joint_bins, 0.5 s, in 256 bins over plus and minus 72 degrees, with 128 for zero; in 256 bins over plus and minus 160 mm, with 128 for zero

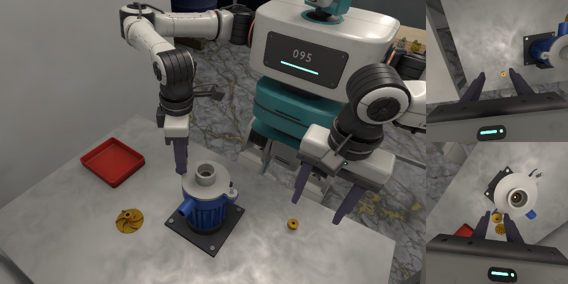R joints 99 34 -90 99 -81 94 -63, 458 -136 202, 0 0 -100, 79 61 0, 39. L joints 110 44 -92 106 -73 98 -115, 425 186 259, 0 0 -100, 5 -100 0, 70. Torso joints 347. Base. Camera 785 188 708, -59 -41 -69, -59 81 2

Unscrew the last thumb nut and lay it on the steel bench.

131 128 123 127 131 125 233 78 128 128 128 128 128 128 128 140 128 128 128 128
